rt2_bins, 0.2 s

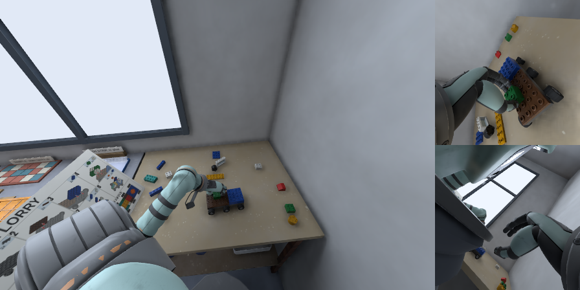R 196 -103 156, 29 82 -50, 17 47 87, 35, tips 13 16 104, 18 63 106, 4 64 105. L 356 313 59, 18 14 -97, -76 64 -5, 25, tips 11 -20 104, 20 -58 106, 5 -58 105. Base. Head 40 35. Camera 100 55 624, 58 53 -62, 64 -77 -5

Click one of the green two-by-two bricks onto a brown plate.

0 128 128 128 128 128 128 145 128 128 128 128 128 128 128 128 128 128 128 128 128 128 128 223 128 128 128 128 128 128 128 128 128 128 128 128 128 128
